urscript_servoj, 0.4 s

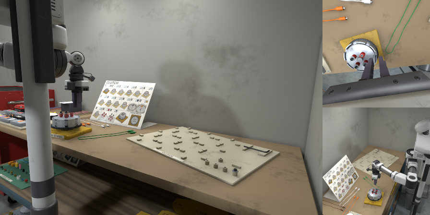R joints -98 96 87 130 83 89 147, 547 198 150, -1 -1 -100, 2 -100 1, 16. Torso joints 678. Base. Camera -174 -592 299, 90 42 -14, 43 -90 4
servoj([-1.7144, 1.6773, 1.5159, 2.2669, 1.4449, 1.5472, 2.5675])
rq_move(218)
set_torso([0.678])
set_base([0.000, 0.000, 0.0000])

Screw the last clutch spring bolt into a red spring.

servoj([-1.4719, 1.7171, 1.5299, 2.2924, 1.4260, 1.5058, 1.9856])
set_base([0.000, 0.000, 0.0001])
